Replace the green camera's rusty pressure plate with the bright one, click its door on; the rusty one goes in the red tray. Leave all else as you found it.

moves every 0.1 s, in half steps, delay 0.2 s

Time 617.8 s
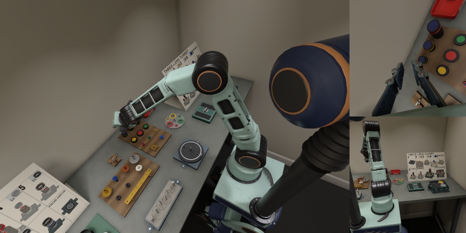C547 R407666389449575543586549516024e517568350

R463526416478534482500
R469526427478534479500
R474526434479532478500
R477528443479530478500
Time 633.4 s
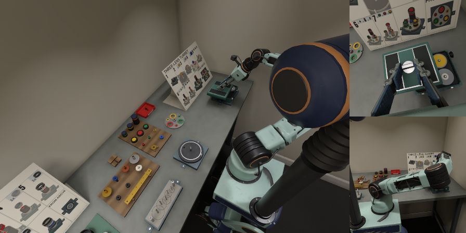C547 R563668468449581530553501585031e636609368

R537522537
R519524521
R509518508
R503508503
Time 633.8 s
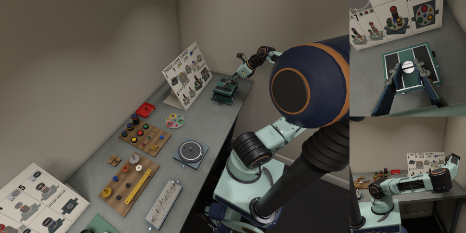C547 R572672477450581531553501585031e637615373

hold
hold
hold
R500500500501500499500
R497500497501500496500
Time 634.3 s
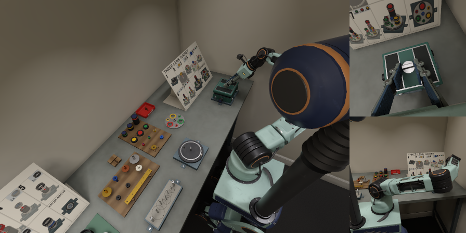C547 R572674477450581531553500585031e637616373

R494500495501500493500
R494502495501500490500
R496504496
R499506499500500497500
